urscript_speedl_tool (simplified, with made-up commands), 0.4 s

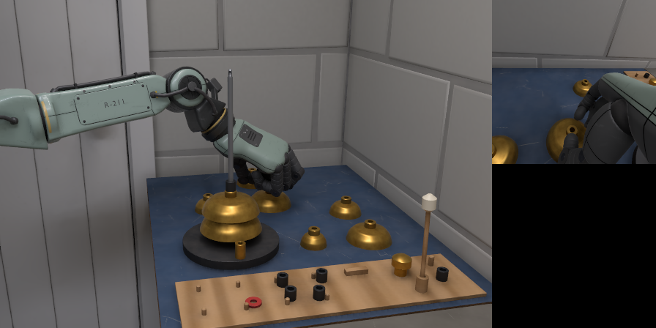R 47 364 941, 14 91 40, 95 0 -33, 14, tips 23 33 129, 23 80 131, 8 52 89, -13 48 79. Base. Camera 400, 0 32 95, 100 0 0

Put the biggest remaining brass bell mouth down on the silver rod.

speedl(in_tool([-0.012, 0.001, 0.037, 0.00, 0.00, 0.00]), a=5)
rq_move(222)
set_thumb([0.000, 0.000, 0.000])
set_index([0.000, 0.000, 0.000])
set_middle([0.000, 0.000, 0.000])
set_ring([0.000, 0.000, 0.000])
set_base([0.000, 0.000, 0.000])
